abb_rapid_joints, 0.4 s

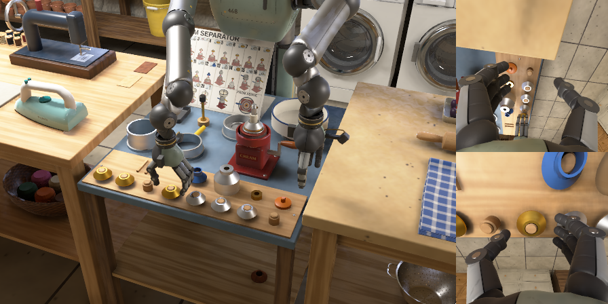R joints 86 -15 -143 24 -58 44 49, 689 -39 47, 0 1 -100, -9 100 1, 75, tips 0 -47 145, 23 45 146, 0 46 147, -23 45 146. L joints 109 23 -137 48 -71 39 -62, 688 364 205, 0 0 -100, 100 6 0, 76, tips 0 48 144, 23 -46 147, 0 -47 146, -23 -46 146. Torso joints 682. Base. Camera 1735 573 1010, -76 -31 -58, -37 93 -1
T_ROB_R: MoveAbsJ [86.2,-14.6,-142.5,23.9,-58.0,44.0,48.6], vmax, fine, tool0;
T_ROB_R: g_MoveTo 75.3;
T_ROB_R: Set_thumb [0.0,-47.2,144.8];
T_ROB_R: Set_index [23.0,45.4,146.2];
T_ROB_R: Set_middle [0.0,45.8,146.6];
T_ROB_R: Set_ring [-23.0,44.9,146.1];
T_ROB_L: MoveAbsJ [108.9,22.9,-137.4,48.0,-71.0,38.9,-62.1], vmax, fine, tool0;
T_ROB_L: g_MoveTo 76.5;
T_ROB_L: Set_thumb [0.0,47.7,144.4];
T_ROB_L: Set_index [23.0,-46.0,146.6];
T_ROB_L: Set_middle [0.0,-46.5,146.3];
T_ROB_L: Set_ring [-23.0,-45.6,146.3];
Set_torso [682.4];
Set_base [0.0,0.0,0.0];

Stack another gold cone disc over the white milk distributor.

T_ROB_R: MoveAbsJ [83.6,-15.1,-146.1,22.8,-53.4,45.0,52.0], vmax, fine, tool0;
T_ROB_R: g_MoveTo 67.0;
T_ROB_R: Set_thumb [0.0,-42.8,144.8];
T_ROB_R: Set_index [23.0,42.3,146.2];
T_ROB_R: Set_middle [0.0,43.2,146.6];
T_ROB_R: Set_ring [-23.0,41.8,146.1];
T_ROB_L: MoveAbsJ [108.9,23.0,-137.4,48.0,-71.0,38.9,-62.1], vmax, fine, tool0;
T_ROB_L: g_MoveTo 76.1;
T_ROB_L: Set_thumb [0.0,47.2,144.4];
T_ROB_L: Set_index [23.0,-46.1,146.5];
T_ROB_L: Set_middle [0.0,-47.0,146.2];
T_ROB_L: Set_ring [-23.0,-46.2,146.1];
Set_base [0.1,0.1,0.0];
